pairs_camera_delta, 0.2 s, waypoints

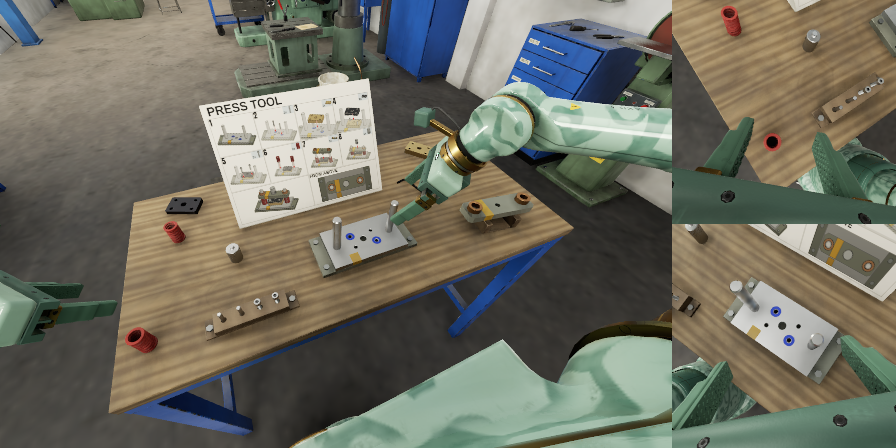R 136 -53 529, -46 42 79, 38 -71 59, 110. L -358 109 389, 19 20 96, 93 29 -24, 60. Base. Head -23 50. Camera 554, 0 -65 -76

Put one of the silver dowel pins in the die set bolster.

R: position x=+2 y=-1 z=+0 rotation rx=-0.1 ry=-0.1 rz=+0.1 | L: position x=+2 y=-1 z=+0 rotation rx=-0.2 ry=+0.4 rz=+0.4 | base forward=+15 left=-50 turn_left=+1.6
